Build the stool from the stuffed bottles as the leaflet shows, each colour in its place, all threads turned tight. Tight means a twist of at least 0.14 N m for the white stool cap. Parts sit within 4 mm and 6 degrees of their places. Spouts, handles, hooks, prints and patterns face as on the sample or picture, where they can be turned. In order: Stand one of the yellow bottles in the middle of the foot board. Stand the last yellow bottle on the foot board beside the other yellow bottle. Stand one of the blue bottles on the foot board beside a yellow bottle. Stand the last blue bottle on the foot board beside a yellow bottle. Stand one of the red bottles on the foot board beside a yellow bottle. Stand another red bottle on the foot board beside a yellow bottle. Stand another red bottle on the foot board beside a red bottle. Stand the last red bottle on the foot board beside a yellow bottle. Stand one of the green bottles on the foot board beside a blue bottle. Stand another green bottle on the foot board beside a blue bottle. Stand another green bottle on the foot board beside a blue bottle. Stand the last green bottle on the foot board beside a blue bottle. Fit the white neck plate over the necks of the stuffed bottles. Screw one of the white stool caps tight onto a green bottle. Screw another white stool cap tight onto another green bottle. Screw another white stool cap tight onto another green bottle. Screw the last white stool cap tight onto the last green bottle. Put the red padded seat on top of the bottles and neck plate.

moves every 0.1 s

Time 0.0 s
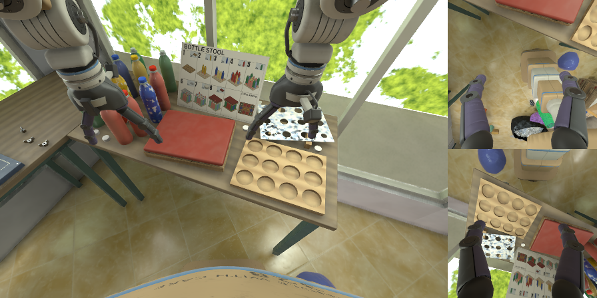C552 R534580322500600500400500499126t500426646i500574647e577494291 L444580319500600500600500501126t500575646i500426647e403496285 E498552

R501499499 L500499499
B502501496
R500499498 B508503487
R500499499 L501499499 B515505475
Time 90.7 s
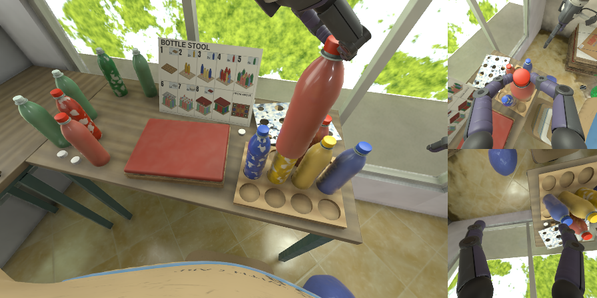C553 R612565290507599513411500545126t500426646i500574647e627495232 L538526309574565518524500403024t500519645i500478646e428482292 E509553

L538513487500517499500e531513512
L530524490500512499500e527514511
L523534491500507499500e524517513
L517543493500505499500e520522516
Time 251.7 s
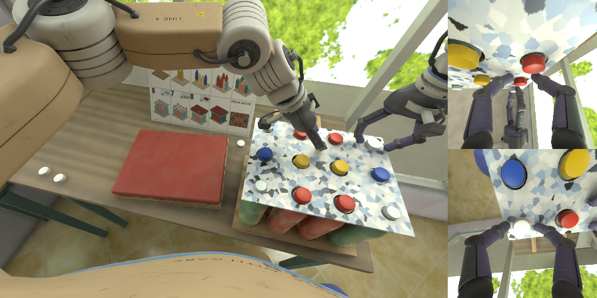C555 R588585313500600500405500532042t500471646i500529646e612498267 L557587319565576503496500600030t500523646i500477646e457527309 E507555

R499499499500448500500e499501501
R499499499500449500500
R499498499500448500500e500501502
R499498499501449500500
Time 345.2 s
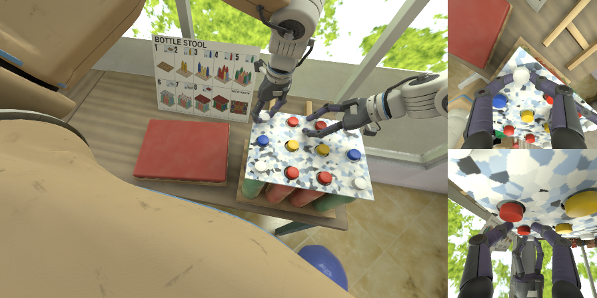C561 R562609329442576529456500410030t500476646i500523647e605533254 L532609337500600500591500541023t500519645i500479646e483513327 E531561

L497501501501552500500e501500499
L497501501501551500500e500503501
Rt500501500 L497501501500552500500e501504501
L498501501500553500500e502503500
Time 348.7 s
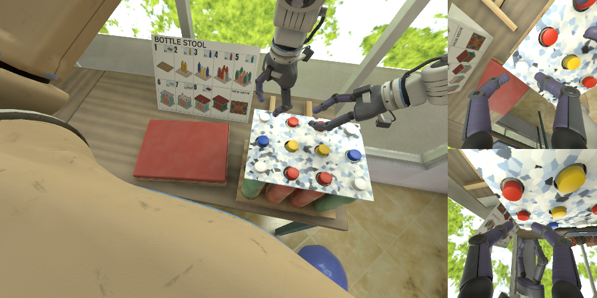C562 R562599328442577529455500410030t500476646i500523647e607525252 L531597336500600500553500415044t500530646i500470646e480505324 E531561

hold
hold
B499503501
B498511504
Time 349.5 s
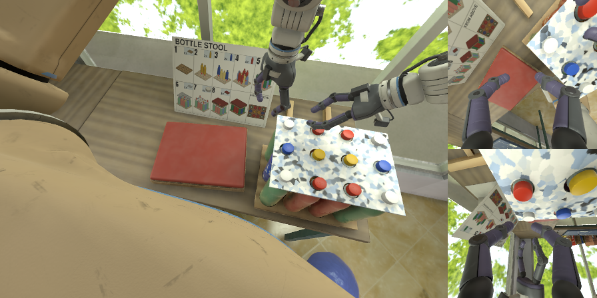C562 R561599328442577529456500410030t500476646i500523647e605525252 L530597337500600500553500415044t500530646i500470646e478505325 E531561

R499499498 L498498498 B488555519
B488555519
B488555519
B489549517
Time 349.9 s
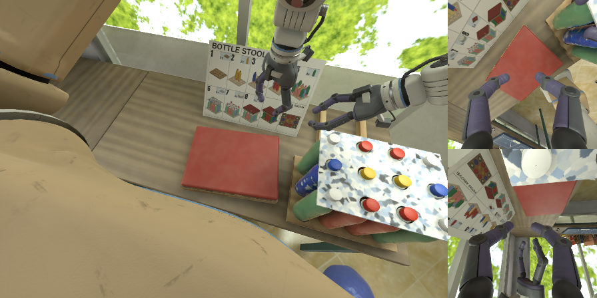C562 R562599328443577529455500410030t500476646i500523647e610525249 L531597336500600500553500415044t500530646i500470646e483505323 E531561

B490544516
B493534512
B496523508
B498511504
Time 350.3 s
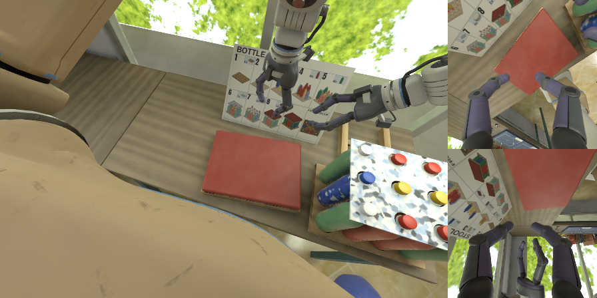C562 R563599328443577529455500410030t500476646i500523647e609526250 L532597336501600500553500415044t500530646i500470646e482505323 E531561

hold
hold
hold
hold
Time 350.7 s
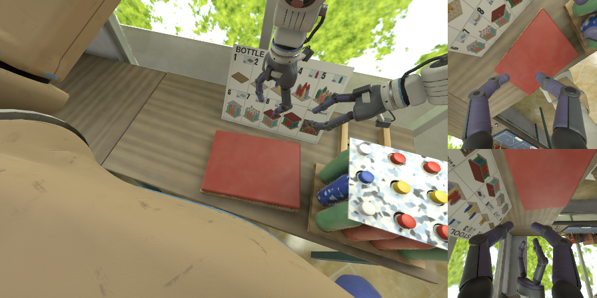C562 R562599328442577529455500410030t500476646i500523647e606526252 L531597336500600500553500415044t500530646i500470646e479505325 E531561

hold
hold
hold
hold
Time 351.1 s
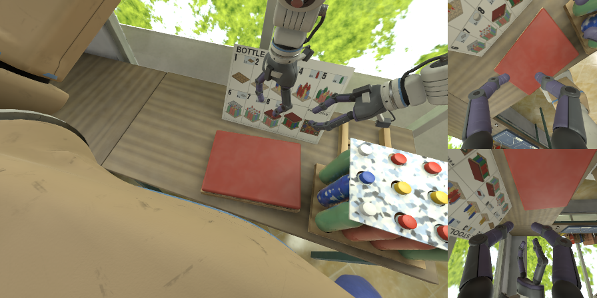C562 R562599328442577529455500410030t500476646i500523647e607525252 L531597336500600500553500415044t500530646i500470646e480505324 E531561

E487499
E461496
E427493
E395490
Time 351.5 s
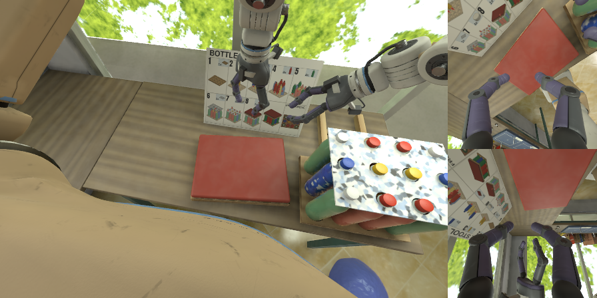C560 R543599338438577517474500404030t500476646i500523647e601526272 L510597340500600500568500427044t500530646i500470646e462505319 E520560

E375488
E370487
E380488
E403490
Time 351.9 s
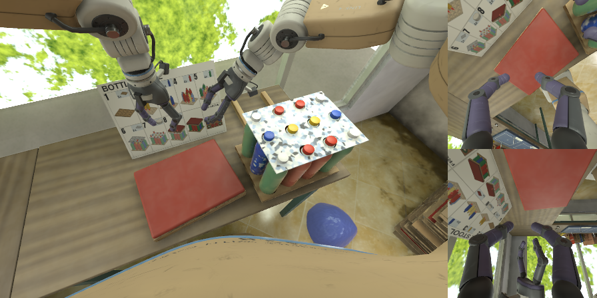C557 R482600344438577482528500404030t500476646i500523647e566527318 L453598329500600500596500473044t500530646i500470646e423506286 E489557

E437494
hold
hold
hold
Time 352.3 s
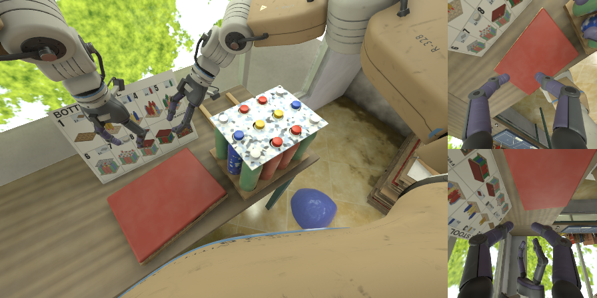C557 R464601340442577473542500409030t500476646i500523647e551527327 L438598321500600500599500489044t500530646i500470646e415506273 E479556

hold
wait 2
R501500498498505497500t500496500i500504500 L498502495501496499500t500504500i500496500
R502502497494510493500t500484500i500515500 L496506491501490498500t500516500i500484500
R504506496490518488500t500474500i500526500 L493513485502481497500t500519500i500481500
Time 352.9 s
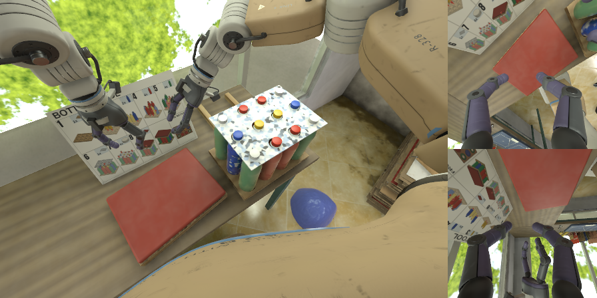C557 R464601339444578473536494407041t500471646i500528647e550527327 L437600319501600501600499496054t500536646i500465646e412507272 E479556

R506509496487526484500 L490520480503473495500i500485500
R506510496486531482500 L487524476503467493500
R506511496486533481500 L486527473502463492500
R506511496487533482500 L487527473501462491500t500501500
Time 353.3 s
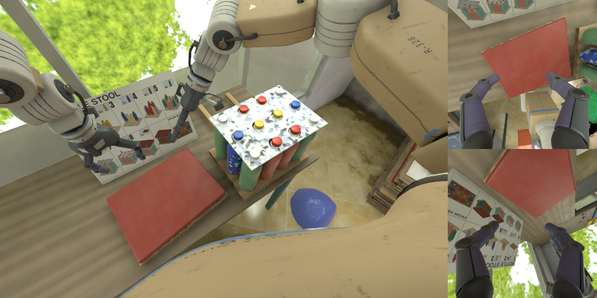C557 R467607339454586479488471405083t500450646i500549647e547528326 L432610310509599507590489542083t500550646i500450646e395516267 E479556

R507511496489534482500 L487527473500462491500
R508510496490535483500 L487527473500463490500
R508511495491536484500 L487528473499462489500
R507511496492537485500 L487528473498462489500e472528471
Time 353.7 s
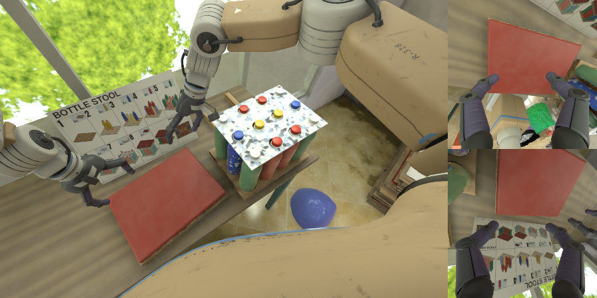C557 R470612338468593485435467432083t500450646i500550647e541531325 L426623299518597515549478584083t500550646i500450646e379529256 E479556

R507511496494537485500 L488527474497464488500e476524470
R508512496495537486500 L488527474497464487500e477526465
R508512496497537487500 L488527474496465487500
R509513497498537487500 L488527474495466486500
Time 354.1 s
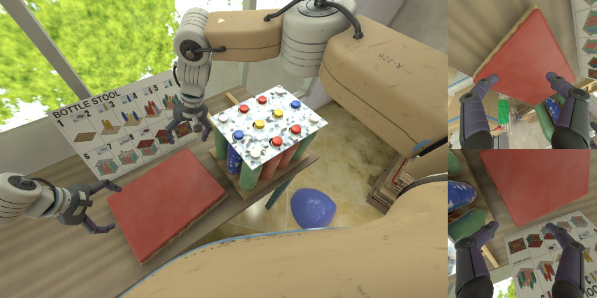C557 R473618337482598492404480482083t500450646i500550647e535535322 L421636288526594521493480598083t500550646i500450646e368540241 E479556

R509515497499539488500e479504489 L488527475494465486500
R509516497501539489500e479501489 L489524477494468487500
R510516497502536490500e482506487 L491521479495473488500
R511518498502530493500e488511491 L493515485496481491500
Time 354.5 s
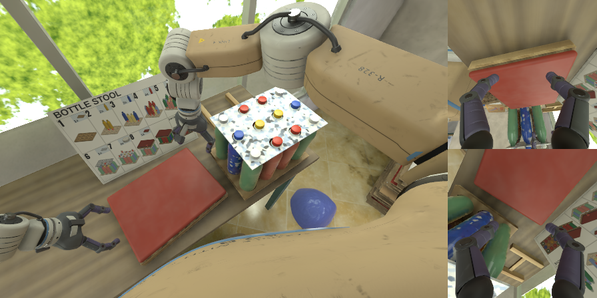C556 R477626336496600498408497538083t500450646i500550647e527537318 L415647278533590527445495583083t500550646i500450646e364549226 E479556

R512521498502524496500e495513496 L496508491498489494500
R514527499501520498500e501517499 L499503495499494497500
R516531499500516500500
R516533500500514501500
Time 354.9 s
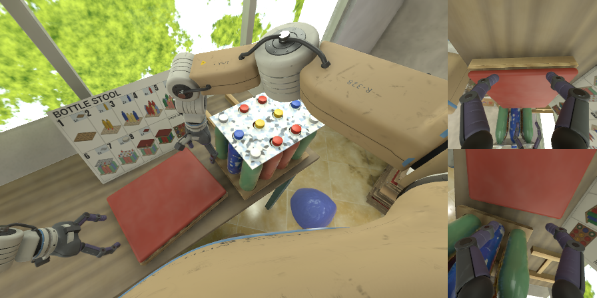C556 R482637336500600500424500565083t500450646i500550647e528544319 L414650276535589529436500577083t500550646i500450646e364550222 E479556

R515531500500513500500
R512523499501510500500
R508514499501507500500
R504506499
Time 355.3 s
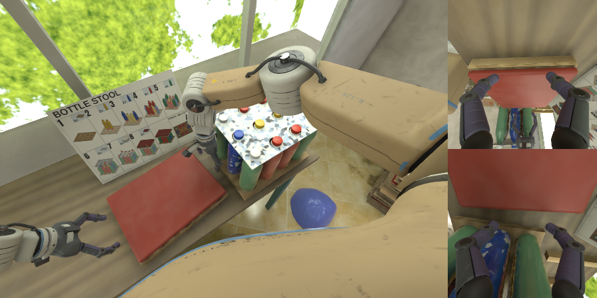C556 R487649336500600500436500577083t500450646i500550647e530552318 L414649276535589529436500577083t500550646i500450646e363550222 E479556

hold
R502498499
hold
hold
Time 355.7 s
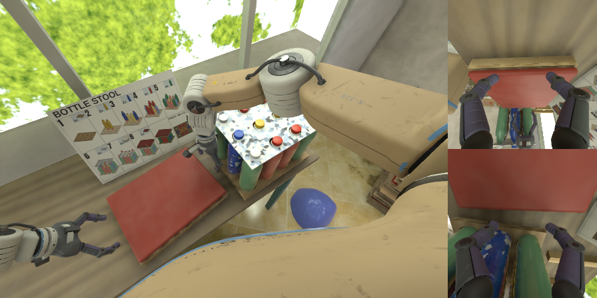C556 R487649336500600500436500577083t500450646i500550647e531552318 L414649276535589529436500577083t500550646i500450646e363550222 E479556

hold
L502498500
L503498501
hold
hold
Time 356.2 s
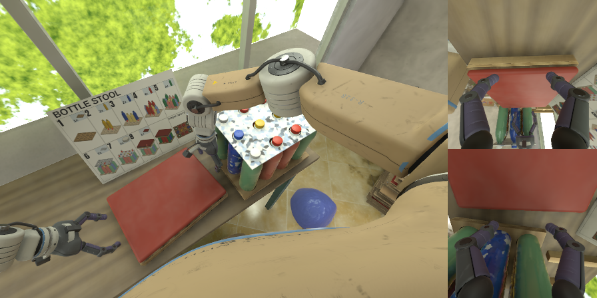C556 R487649337500600500436500577083t500450646i500550647e531552318 L414649276535589529436500577083t500550646i500450646e363550223 E479556

hold
R501503499 L501503499
R501508499 L501508499
R502514499 L501514499
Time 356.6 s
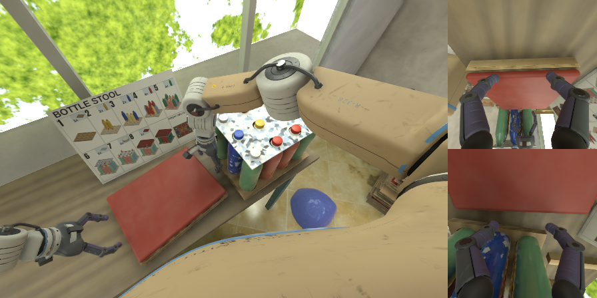C556 R487652337500600500436500577083t500450646i500550647e530554317 L414652276535589529436500577083t500550646i500450646e364551223 E479556

R502520498500500501500 L502519500
R501522498 L502522500
R501521499 L502521500
R499515497500500501500 L503515501
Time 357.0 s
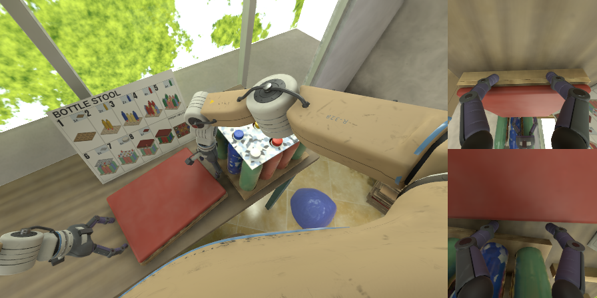C556 R487662336500600500436500577083t500450646i500550647e526561312 L415662277535589529436500577083t500550646i500450646e366557226 E479556

R497507495 L505507503
R497502494499500501500 L507502504
R496500494 L507500504
R496499494499500502500 L508498505
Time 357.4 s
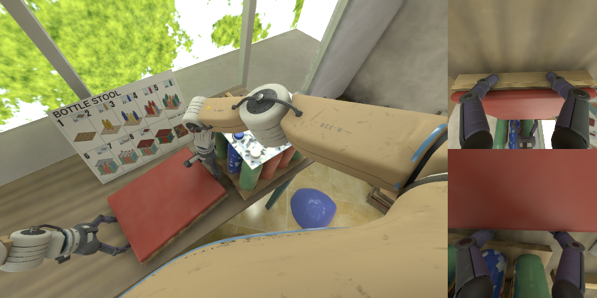C556 R485663335499600499436500577084t500449646i500550647e523563309 L416664278535589528436500577084t500550646i500450646e368559229 E479556

R495498492 L509497507
R495496491 L509496507
R494494491 L508493506
R494490492 L508489506
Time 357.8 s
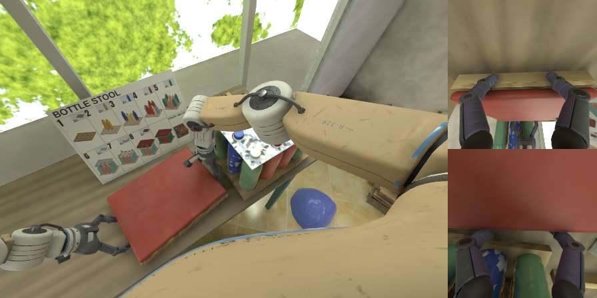C557 R485663335498600499436500577084t500449646i500550647e524563310 L416663278534590527436500577084t500551646i500450646e368559229 E479556

R495485492i500501500 L508484506e499492504
R495484491 L508481506i500500501
R495484492 L508482507
R495487492 L508486506t500500501i500501501
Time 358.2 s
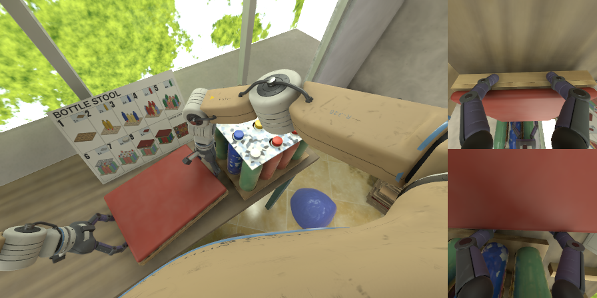C556 R485658335498600499436500577083t500450646i500550647e527559314 L416658278533590527436500577084t500551646i500450647e366556228 E479556

R495491492 L508489507
L508492507502500498500
R494496492i500501499 Lt500499500
R494496492 L508494506
hold
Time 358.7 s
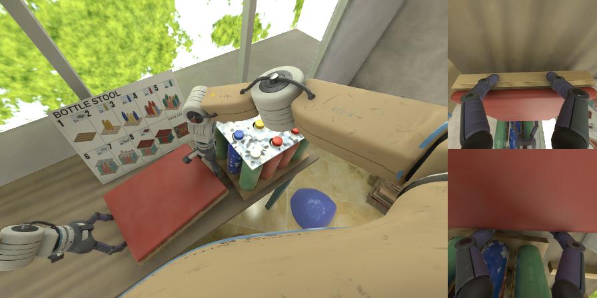C557 R485657335499600499436500577083t500450646i500549646e528558314 L416657278534590527436500577084t500551646i500450647e366555228 E479556

hold
R494493492i500502500 L508491506
R494489492 L508487507
R494482492 L508480507
R495476492499501502500 L507473507502501498500
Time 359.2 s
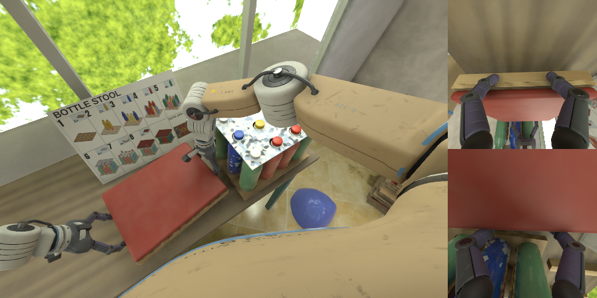C557 R485653335499600499436500577084t500450646i500550646e529556316 L416654278534590527436500577084t500551646i500450647e365553227 E479556

R495468491 L507465507
R495460491e505475509 L507458506
R494455492499501501500e503471506 L507454506502501498500
R494453492e500466505 L506451506t500499499i500500499
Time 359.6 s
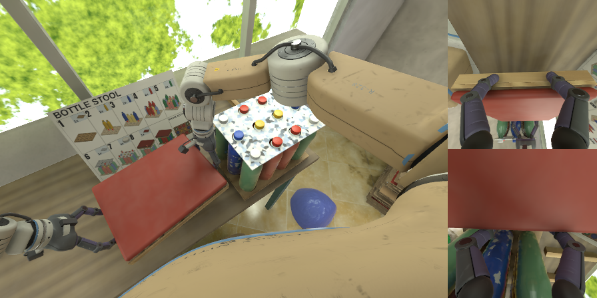C557 R485638334498600499437500578084t500450646i500550646e534547321 L416639278534590527437500578084t500551646i500450647e363545223 E479556

R495452492499501502500e502461505 L506450506
R496452492e501460502 L506451506502501498500
R497451493499501501500e500461499 L507450507t500499500
R498456494e500467497 L508454507501501498500
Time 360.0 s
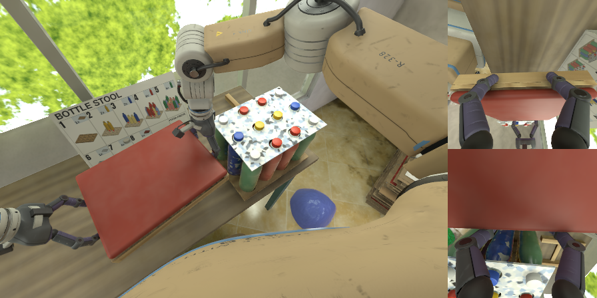C556 R486619334498600499438499578084t500450646i500550647e536530323 L415620279534590527438500579084t500550645i500449646e361536219 E479556

R502460495499501501500e504470497 L511458508t500499501i500501501
R506462498t500499500e508472498 L516461511502501498500
R511469501499501501500e511476499 L521468514
R515474504e514477499 L525473516i500502501
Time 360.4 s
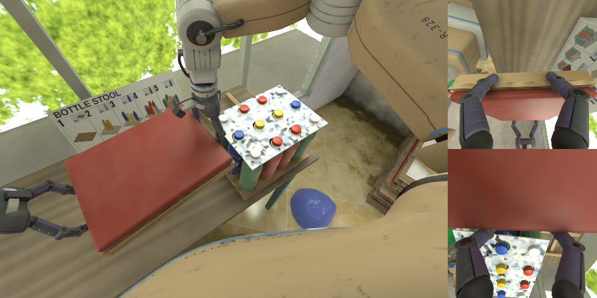C556 R490604336498600499439500579084t500450646i500550647e542517323 L419604281535590527439500579084t500550646i500449646e362529221 E479556

R520480507499501501500e518484501 L530478519501501498500
R524484509e523490503 L534483521
R529489511499501501500e526493504 L539488524502501498500
R533494512500501501500e527496504 L542492525
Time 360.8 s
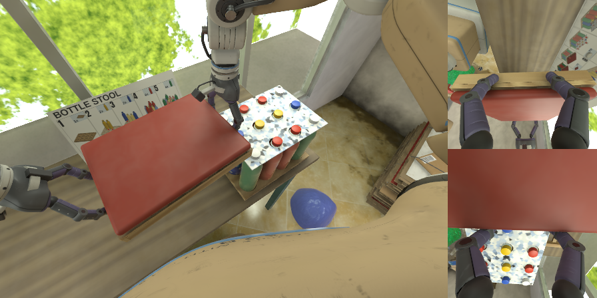C557 R503598341498600498440500580084t500450646i500550647e553512324 L431599288535590525441501581084t500550646i500449647e367524235 E479556

R535496514500501501500e529498503 L545494527502501498500
R535497515499501501500e527500502 L545495527i500503500
R536497516500501501500e527500501 L546495527502501498500
R535498515500501501500i500501500e525500500 L546495527
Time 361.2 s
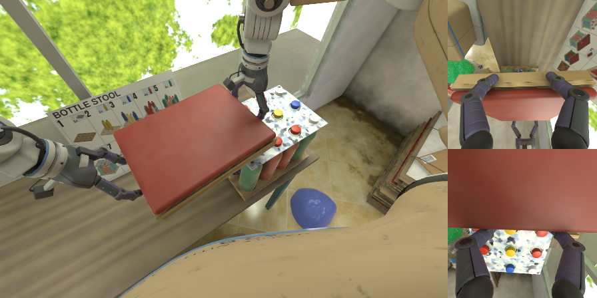C557 R520598350498600498442500581084t500450646i500550647e567511325 L447599298536590524442501582084t500550646i500450647e377522253 E479556

R535498515500501501500e522501499 L546495527502501498500
R535497516500501501500e521501498 L546495527
R534497515 L546495526t500499500
R534497515500501501500 L545495526503501498500
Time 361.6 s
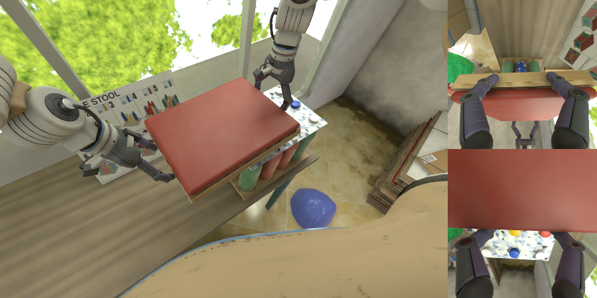C557 R538599358497600498443500582084t500450646i500550647e577512324 L464599308536590524444501583084t500551646i500450646e392521267 E479556

R534497515t500498500 L545495527
R534497516500501501500 L545495526e541500521
R533497515 L545495526502500497500
R533497515500501500500 L545495526502501498500
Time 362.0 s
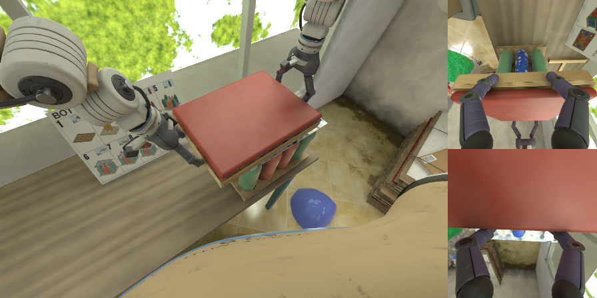C557 R555599367497600498445500583084t500449646i500550647e584513323 L480599318536590523445501584084t500551646i500450646e409521276 E479556

R531497514 L543495524i500503501
R527497512i500502500 L539495521503500497500
R522497509t500499500 L534495519
R515497505500501500500 L527495515502500498500
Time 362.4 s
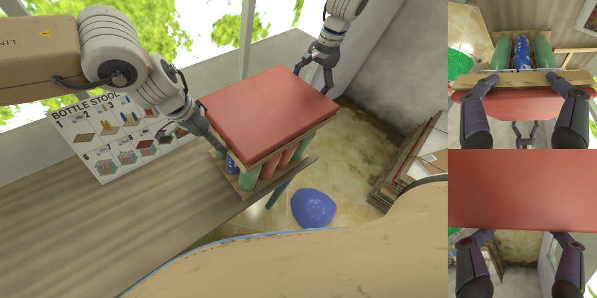C557 R570599374497600498446500584084t500449646i500550647e584515323 L495599326537590523447500585084t500550646i500450647e425523279 E479556

R507497501 L520495510
R501497499 L515495507
R497497497
R494497495
